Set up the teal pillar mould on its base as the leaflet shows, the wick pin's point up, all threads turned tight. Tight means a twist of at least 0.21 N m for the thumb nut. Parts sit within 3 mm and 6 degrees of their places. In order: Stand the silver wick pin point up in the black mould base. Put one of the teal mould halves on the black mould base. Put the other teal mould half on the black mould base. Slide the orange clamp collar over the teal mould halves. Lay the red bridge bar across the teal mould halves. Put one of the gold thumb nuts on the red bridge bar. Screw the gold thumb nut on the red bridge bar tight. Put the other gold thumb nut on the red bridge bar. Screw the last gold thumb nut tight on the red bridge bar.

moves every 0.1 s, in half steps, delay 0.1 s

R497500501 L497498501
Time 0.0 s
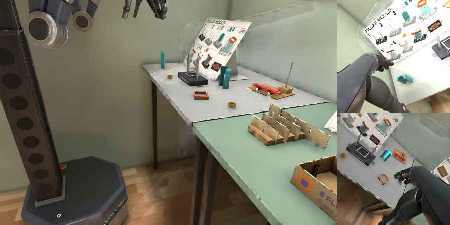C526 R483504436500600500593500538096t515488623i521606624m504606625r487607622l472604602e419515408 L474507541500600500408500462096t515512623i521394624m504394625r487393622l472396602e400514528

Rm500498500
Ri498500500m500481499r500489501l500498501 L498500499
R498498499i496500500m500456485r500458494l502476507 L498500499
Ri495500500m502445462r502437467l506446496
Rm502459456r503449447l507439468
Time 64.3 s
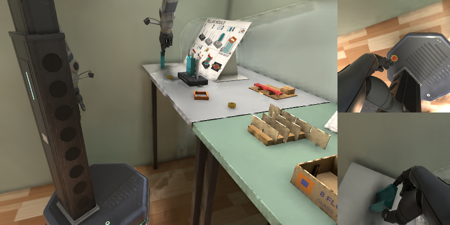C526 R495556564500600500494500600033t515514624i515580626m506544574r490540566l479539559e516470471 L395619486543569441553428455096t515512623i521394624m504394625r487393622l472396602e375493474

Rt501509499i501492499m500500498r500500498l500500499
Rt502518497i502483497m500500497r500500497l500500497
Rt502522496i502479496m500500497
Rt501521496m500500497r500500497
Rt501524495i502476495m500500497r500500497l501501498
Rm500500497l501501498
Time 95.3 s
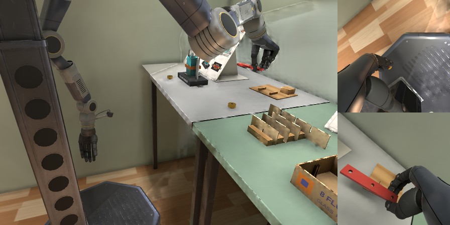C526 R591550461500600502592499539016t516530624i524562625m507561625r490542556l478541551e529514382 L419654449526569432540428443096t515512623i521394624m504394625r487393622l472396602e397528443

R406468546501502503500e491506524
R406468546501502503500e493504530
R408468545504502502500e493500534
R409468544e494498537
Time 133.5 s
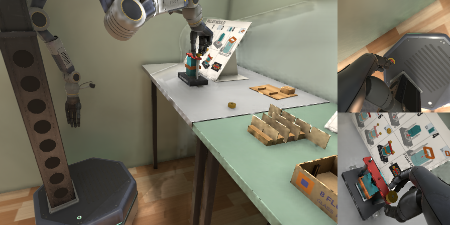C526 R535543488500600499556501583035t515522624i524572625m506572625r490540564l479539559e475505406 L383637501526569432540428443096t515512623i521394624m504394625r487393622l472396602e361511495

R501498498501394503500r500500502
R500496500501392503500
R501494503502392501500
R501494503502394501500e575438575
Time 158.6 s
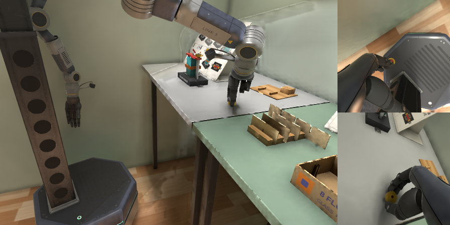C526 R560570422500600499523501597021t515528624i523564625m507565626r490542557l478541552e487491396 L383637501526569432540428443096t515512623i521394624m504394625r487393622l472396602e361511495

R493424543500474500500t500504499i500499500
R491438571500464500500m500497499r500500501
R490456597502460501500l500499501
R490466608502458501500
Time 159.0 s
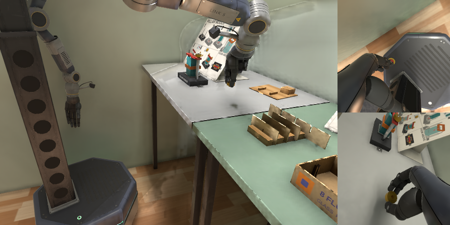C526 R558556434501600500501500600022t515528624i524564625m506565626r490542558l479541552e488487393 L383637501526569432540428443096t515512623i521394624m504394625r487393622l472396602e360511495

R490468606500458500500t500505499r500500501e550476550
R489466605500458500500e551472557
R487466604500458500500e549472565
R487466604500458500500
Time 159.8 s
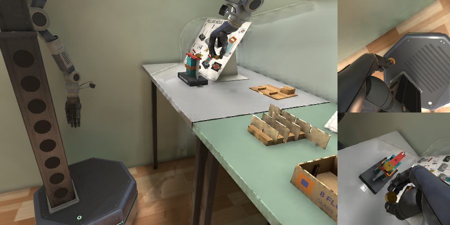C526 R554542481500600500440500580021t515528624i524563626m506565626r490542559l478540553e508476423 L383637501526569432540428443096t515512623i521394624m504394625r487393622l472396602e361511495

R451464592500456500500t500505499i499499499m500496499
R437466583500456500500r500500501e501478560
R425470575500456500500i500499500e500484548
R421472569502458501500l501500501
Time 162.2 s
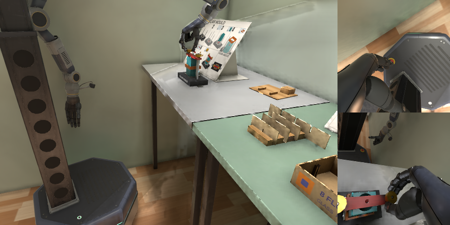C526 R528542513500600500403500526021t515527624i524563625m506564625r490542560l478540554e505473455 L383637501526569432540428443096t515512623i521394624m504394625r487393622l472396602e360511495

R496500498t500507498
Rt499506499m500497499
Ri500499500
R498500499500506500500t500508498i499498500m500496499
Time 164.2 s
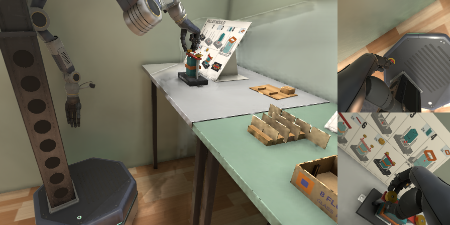C526 R527542513499600500595501532020t515529624i524564625m507565626r490542557l478541552e484505426 L383637501526569432540428443096t515512623i521394624m504394625r487393622l472396602e360511495

R498500499498608499500r500501499l501501499
R496500498498598499500t501508498i499495499e514474593
R496500498498582499500l500500499
R496498498500556500500t500503499i500498499m500497499l500499500
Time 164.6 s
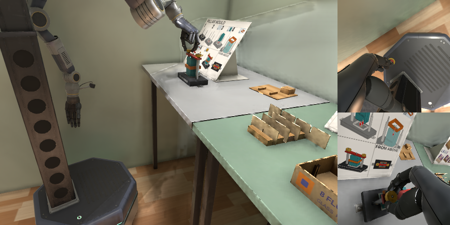C526 R528542513500600501591500457020t516529624i524563625m507565626r490543556l479542551e486501446 L383637501526569432540428443096t515512623i521394624m504394625r487393622l472396602e360511495

R496498498500530500500t500499500i500501500m500501500r500499501l500499501
R496500498499500502500t500498500i500502500m500502500l500500501
R496498498499470502500t500497500i500503500m500503500
R497498496500434500500t500496500i500504500m500503500
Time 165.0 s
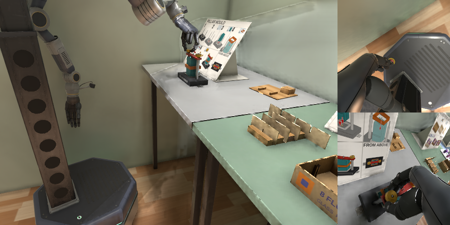C526 R527542513499600500584501445024t516528624i524566625m507567626r490542557l478541552e486499453 L383637501526569432540428443096t515512623i521394624m504394625r487393622l472396602e360511495

R497498496500406500500t500495500i500506500m500506500r500500502l500500501e493526411
R497498496500394500500m500504499r500500504l501498505
R497498496501392498500r500499503e488516404
R499498497501392498500r500497504l500499502
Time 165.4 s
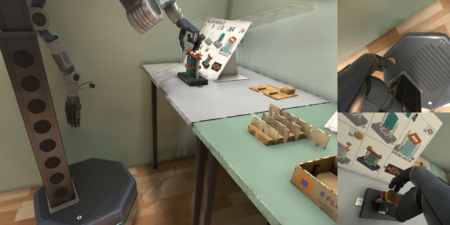C526 R527542513499600500599501513034t515523624i524572625m507572625r490542560l478540555e484504436 L382637501526569432540428443096t515512623i521394624m504394625r487393622l472396602e360511495

R499500497500392500500r500498504l500500502e507490424
R499500497502396501500r500500504
R501498498502402501500
R501498498502406501500l500500502
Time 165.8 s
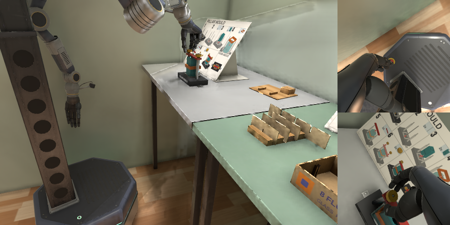C526 R527542513500600499559501581035t515522624i524572625m507572625r490540565l478539558e486502419 L383637501526569432540428443096t515512623i521394624m504394625r487393622l472396602e360511495

R502498496502408501500r500500501
R502498496500410500500
R501498498499408502500l501500501
R502496501501406503500
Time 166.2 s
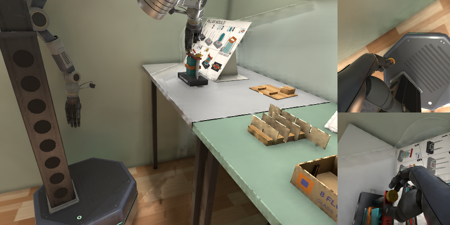C526 R527543512501600499493501600035t515522624i524572625m507572625r490540566l478539559e496492417 L383637501526569432540428443096t515512623i521394624m504394625r487393622l472396602e360511495

R502496501502402501500
R499498502500396500500
R499496502500396500500e531436618
R499496502500402500500t500502500i500497500m500498500
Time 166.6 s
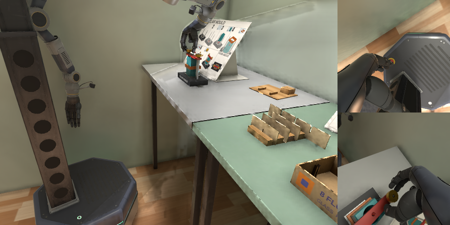C526 R528543512500600500426500567035t515522624i524572625m507572625r490540566l479539560e504483433 L383637501526569432540428443096t515512623i521394624m504394625r487393622l472396602e360511495

R499496502500426500500t500504500i500495500m500496500
R497496501500452500500i500495500m500496500
Rt499503500i499495500m500496500
R497500496498500499500t499503500i499496500m500496500
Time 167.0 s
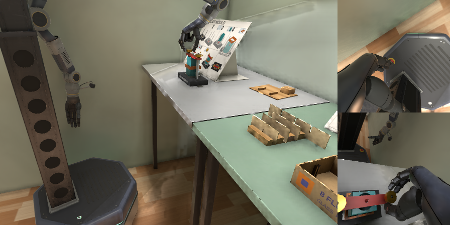C526 R528542513500600501403500525027t516526624i524567625m507569625r490540566l479539560e505472456 L383637501526569432540428443096t515512623i521394624m504394625r487393622l472396602e361511495

R498502495498530499500t500503500i500497500m500496500
R500500496500558500500t500501500m499499500
R500500496501582498500t502516495i499491497m499493497r500500498l500500498e503546384
R497500496501600498500t504529489i498485495m499486494r500500497
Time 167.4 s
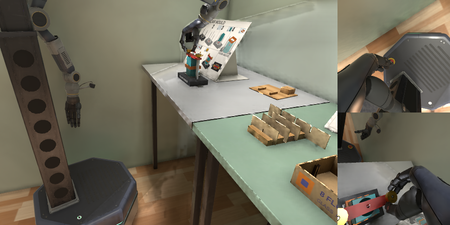C526 R528542512500600499415500552023t515528624i524565626m506566625r490540566l479539560e506476447 L383637501526569432540428443096t515512623i521394624m504394625r487393622l472396602e361511495

R496498498502608501500t504532486i497483493m499483492l500500497
R498498499502606501500i497483494m499482493r500500497e461548404
R497498501501600498500t504529488r500500497l501501498e451550431
R498498499501596498500t504527489i497485494m500484493l501501498
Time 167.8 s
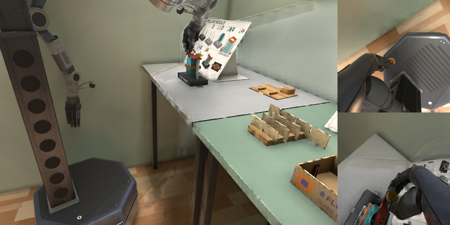C526 R527543512500600499476501597017t515532623i524563625m505566625r491540562l479539557e501488423 L383637501526569432540428443096t515512623i521394624m504394625r487393622l472396602e360511495

R498498499501594498500t503523492i498487496m501487495r500500497l501501498
R498498499501590498500t502518494i499490497m501489496l500500498
R498498499501592498500t502514496i499492498m500491497r499500497l500500498
R498498499500596500500t501510497i499494498m499493497l500500498
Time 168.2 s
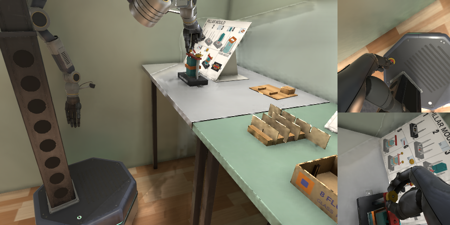C526 R527542513500600500545500589018t514531623i524563625m507566625r491540559l479540554e490498416 L383637501526569432540428443096t515512623i521394624m504394625r487393622l472396602e361511495

R498498499500602500500t501506499i499496499m500495498r500501498l500500498
R498498499498606499500l500501498
R499498497498608499500t501507498i498495498m500493497e502504580
R499498497498608499500t501509497i498494498r499501499l500501499
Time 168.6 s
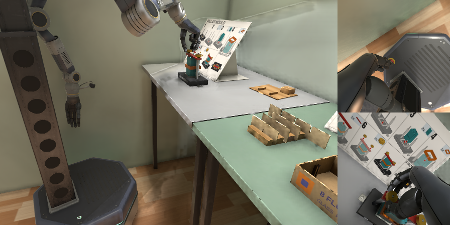C526 R527542513499600501595501532020t514530624i524563625m507567625r491541557l479541551e482506427 L383637501526569432540428443096t515512623i521394624m504394625r487393622l472396602e361511495

R499498497498608499500
R499496497498598499500t501513496i499492498m499491497r499501499
R497496496498582499500t502521493i498488496m499488495r500501499e512470578
R495496497498550499500t502523492i498488496m499487495
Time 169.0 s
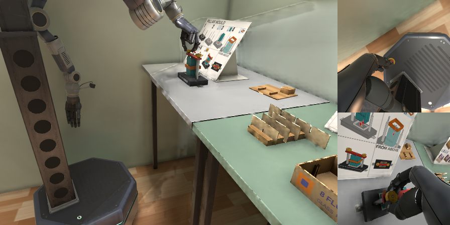C526 R528543513500600501590501457019t515530624i524563625m506565625r490542556l478542551e484502446 L383637501526569432540428443096t515512623i521394624m504394625r487393622l472396602e360511495

Rt501522492i498488496r500501500
R495496496500502500500t501520493
Rt500517495i498489497m500489496
Rt500514496i498491498m500491497
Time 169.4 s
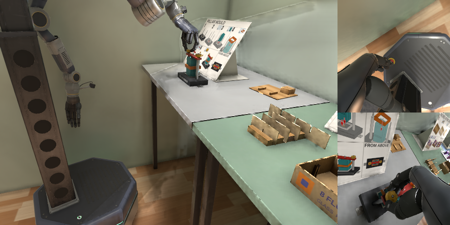C526 R528542513501600500583500444018t516531624i524563625m506565625r490543556l478542551e485500453 L383637501526569432540428443096t515512623i521394624m504394625r487393622l472396602e360511495

R495498496499506502500t500506499i499496499m500496499
R497498496499512502500t500500499i500500499m499500500
R496498498500494500500t500499500i500502500m500502500
R496498498500466500500t500498500i500503500m500503500
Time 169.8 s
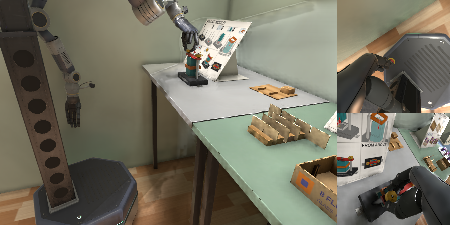C526 R528542513500600500580500440021t516529624i525564625m505566626r490543556l478542551e485499454 L383637501526569432540428443096t515512623i521394624m504394625r487393622l472396602e360511495

R497498496502434501500t500497500i500504500m500504500
R497498496502408501500t499493500i500507500m500505500r500498503l500499503e493526411
R497498496500394500500i499506500m500503500r500497504
R498500499500390500500i499503500m501502500r500498506l501498506
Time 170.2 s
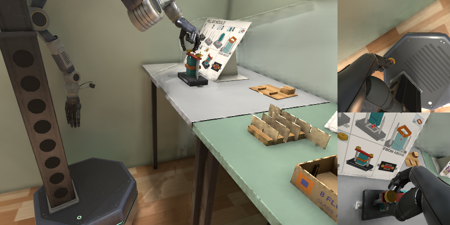C526 R527542513500600500600500492032t515524624i525570626m505571626r490542558l478541552e484503441 L382637501526569432540428443096t515512623i521394624m504394625r487393622l472396602e360511495

R497500501500390500500e491508414
R498498499500392500500l500500503
R499498497502396501500r500500502l500500502e523476436
R498498499502402501500r500500502l500500502
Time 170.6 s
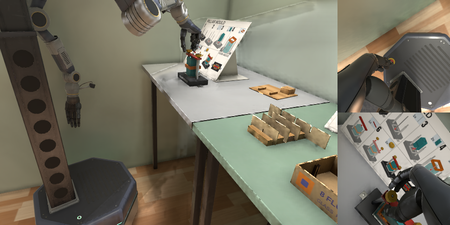C526 R527542513500600499574501568036t515522624i524572626m506572626r490540563l478540557e483505423 L383637501526569432540428443096t515512623i521394624m504394625r487393622l472396602e360511495

R499500497502406501500r500500502l501499502
R501498498502408501500r500500502
R501498498502408501500
R501498498501406503500
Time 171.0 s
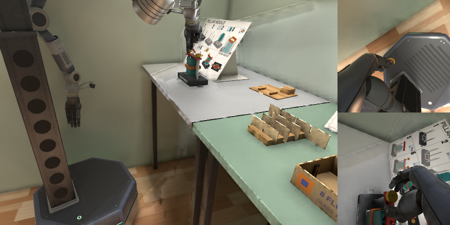C526 R527543512501600499511501599036t515521624i524572626m506572626r490540565l479539559e492496417 L383637501526569432540428443096t515512623i521394624m504394625r487393622l472396602e360511495

R502496501501402503500
R501496503502398501500
R499496502502394501500
R499496502502398501500
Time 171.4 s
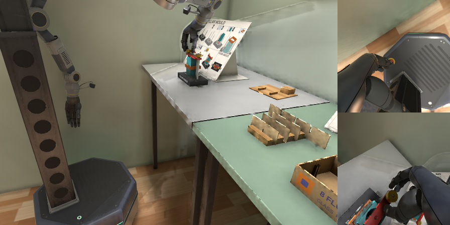C526 R528543512500600499439501579036t515521624i524572626m506572626r490540566l479539559e502486429 L383637501526569432540428443096t515512623i521394624m504394625r487393622l472396602e360511495

R498496504500406500500t500502501i500497500m500497500
R497496501500428500500t500504501i500494500m500494500
R497496501500454500500t500505500
Rt500506500i500494500m500494500
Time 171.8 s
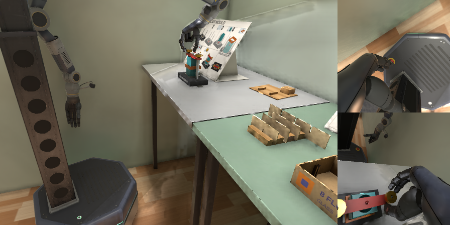C526 R528542513499600501404499529029t515524625i524568626m506568626r490540566l479539559e505475453 L383637501526569432540428443096t515512623i521394624m504394625r487393622l472396602e360511495

R499498497498500499500t500504499i500498499m500498499
R498500495498528499500t501515496i499493498m500493497r500500499l500500499e510512454
R497500496501558498500t503527490i498486495m499487494r500500497l500500497
R498500495501584498500t505533486i498483494m499485493l501500497
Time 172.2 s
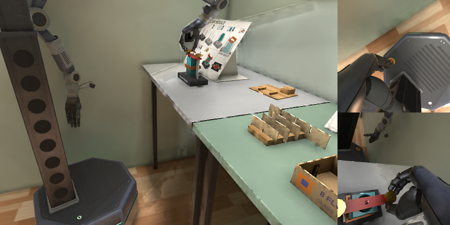C526 R528542513500600500408500539020t514529624i524564625m506564625r490540565l479539559e505474453 L383637501526569432540428443096t515512623i521394624m504394625r487393622l472396602e360511495

R497500496500600500500t506531488m499486494r500500497
R495498496500606500500t506528489i497485495r500500497l501501497e468554388
R495498497500606500500t506525491i497486496m500488495
R494500499502602501500t506520493i498489497m500490496r500500497l500500498e446558431
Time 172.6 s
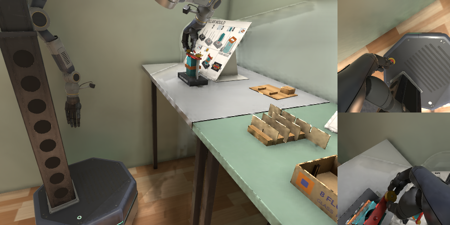C526 R528542513500600499458501591018t512531624i524564625m506564624r490540561l479539555e503485428 L383637501526569432540428443096t515512623i521394624m504394625r487393622l472396602e360511495

R494500499503596499500t506516495i499491497m500492497r500501497l500500498
R494498499501594498500t506511497i499494498m500495498l500500498
R494498499500592500500t505508498i499495499m500496499r500501498l500501498
R493498501502592501500i499493498m500494498r500501498
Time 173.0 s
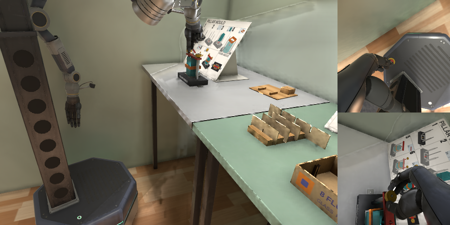C526 R528542512500600499529501596019t514531624i524565625m506564625r490541558l479540553e492496417 L383637501526569432540428443096t515512623i521394624m504394625r487393622l472396602e360511495

R495498502501596498500t504512497i498491498m500493498l500501499
R494498504501602498500t504513496i498490497m500492497r499501499l500501499
R494498504501606498500r499501499
R495498502500608500500l500501499e500502580
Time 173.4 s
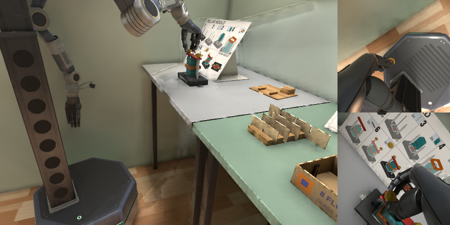C526 R527542513499600500586501551019t514530624i523565625m507564625r490542556l478541551e482505423 L383637501526569432540428443096t515512623i521394624m504394625r487393622l472396602e360511495

R496498503500610500500r500501499
R496498503499610497500t504514496m499492497
R496496505499598497500t504516495i499490497
R496496503500582500500t503514496i499491498m499494498e514470579
